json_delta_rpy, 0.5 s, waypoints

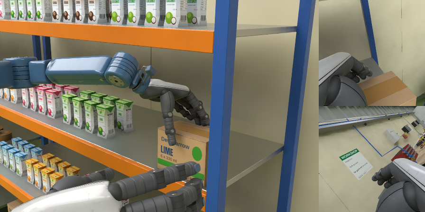R 721 -73 255, 60 80 -5, 78 -57 27, 136, tips 21 -16 175, 30 148 177, 6 149 178, -18 150 173, -40 147 146. L 858 455 145, 41 -23 -88, -74 -65 -17, 136, tips 21 13 176, 29 -144 178, 5 -148 178, -17 -147 172, -39 -145 147. Camera 724 -554 496, 4 96 -26, 100 -4 1

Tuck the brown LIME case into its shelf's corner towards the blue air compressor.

{"right": {"position": {"x": 1.0, "y": 1.7, "z": -0.1}}, "left": {"position": {"x": -36.5, "y": 0.1, "z": 47.8}, "rotation": {"roll": -3.9, "pitch": -13.7, "yaw": -3.7}, "thumb": {"thumb_x": 0.0, "thumb_y": 3.2, "thumb_z": -0.9}, "index": {"index_x": 0.0, "index_y": -5.0, "index_z": -2.0}, "middle": {"middle_x": 0.0, "middle_y": -1.0, "middle_z": 0.0}, "ring": {"ring_x": -0.2, "ring_y": -3.5, "ring_z": 0.1}, "little": {"little_x": -0.4, "little_y": -1.2, "little_z": -0.1}}}
